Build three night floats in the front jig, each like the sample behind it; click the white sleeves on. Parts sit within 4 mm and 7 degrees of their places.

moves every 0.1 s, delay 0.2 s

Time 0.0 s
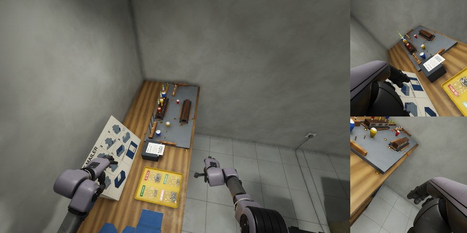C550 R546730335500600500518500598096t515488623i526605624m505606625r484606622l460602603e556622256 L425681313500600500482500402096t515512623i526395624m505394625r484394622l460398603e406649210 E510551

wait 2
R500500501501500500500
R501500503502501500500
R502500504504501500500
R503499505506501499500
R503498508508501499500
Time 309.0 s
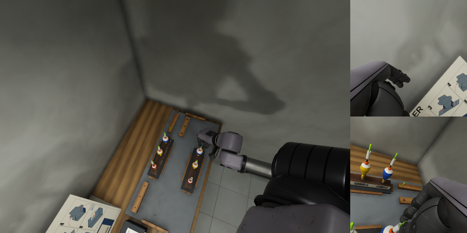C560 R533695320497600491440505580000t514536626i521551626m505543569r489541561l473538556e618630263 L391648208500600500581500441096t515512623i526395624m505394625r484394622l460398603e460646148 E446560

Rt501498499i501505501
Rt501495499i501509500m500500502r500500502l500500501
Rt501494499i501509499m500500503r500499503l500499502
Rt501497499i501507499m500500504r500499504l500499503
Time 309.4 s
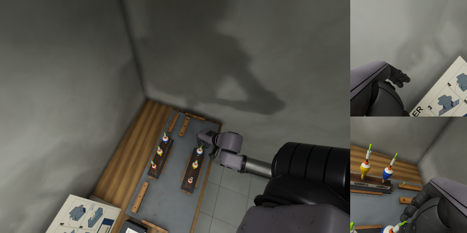C560 R533695320497600491440505580000t514534625i521553626m505543569r489541561l473538556e618630263 L391648208500600500581500441096t515512623i526395624m505394625r484394622l460398603e460646148 E446560

Rt500501500m500500503
Rt500502500m500500502r500500502l500500502
hold
Rm500500501
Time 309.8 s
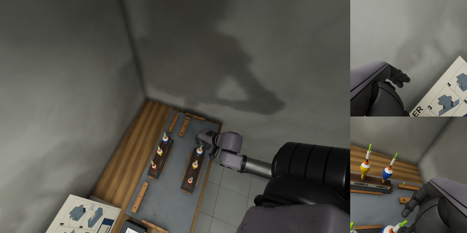C560 R533695320497600491440505580006t515531624i522561626m505543573r489540565l473537558e618630263 L391648208500600500581500441096t515512623i526395624m505394625r484394622l460398603e460646148 E446560

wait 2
R500487500t500498500i500501500
R499476501
R495475507500497500500i500501500
R487482514500494501500
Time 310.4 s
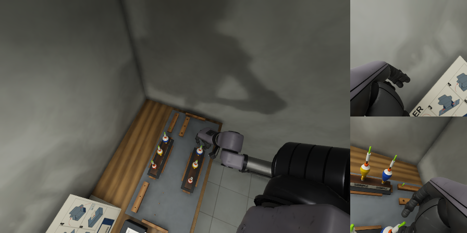C560 R533692320497600491440505580006t515531625i522562626m505543574r489540566l473538559e619629264 L391648208500600500581500441096t515512623i526395624m505394625r484394622l460398603e460646148 E446560

R477489526500490502500
R469494535500486502500
R465498540500484502500
R464501539500484502500
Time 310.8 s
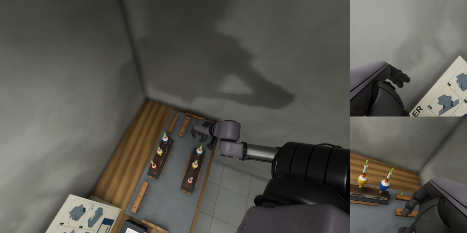C560 R526685329497600491431504572008t515530625i522562626m505543574r489540566l473538559e621624280 L391648208500600500581500441096t515512623i526395624m505394625r484394622l460398603e460646148 E446560

R465503539500485502500
R464506540500485503500
R465511539500485503500
R466516537501485502500
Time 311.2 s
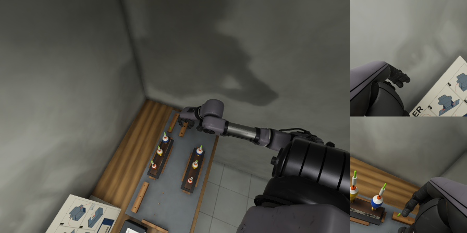C560 R509686348496599490415502552008t515530625i522562626m505543574r489540566l473538559e602633298 L391648208500600500581500441096t515512623i526395624m505394625r484394622l460398603e460646149 E446560

R471524532501486502500
R474533528500488502500
R481541520501491501500
R488548513501493501500
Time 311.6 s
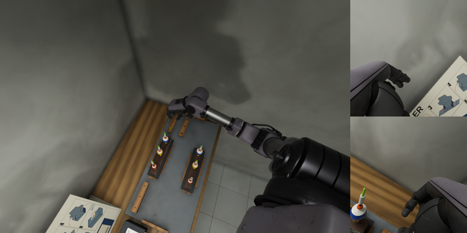C560 R497695361495599489406499535008t515530625i522562626m505543574r489540566l473538559e584640303 L391648208500600500581500441096t515512623i526395624m505394625r484394622l460398603e460646149 E446560

R495552507501495500500
R498551504501496500500
R500543501501497500500
R501532501501498500500
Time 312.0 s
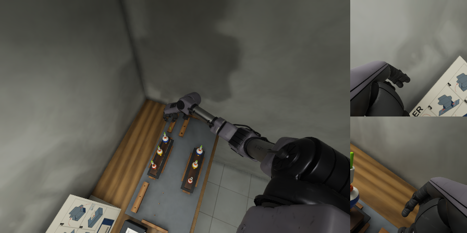C560 R492718366495599488403498524008t515530625i522562626m505543574r489540566l473538559e561644305 L391648208500600500581500441096t515512623i526395624m505394625r484394622l460398603e460646149 E446560

R501518500
R500506500
hold
hold
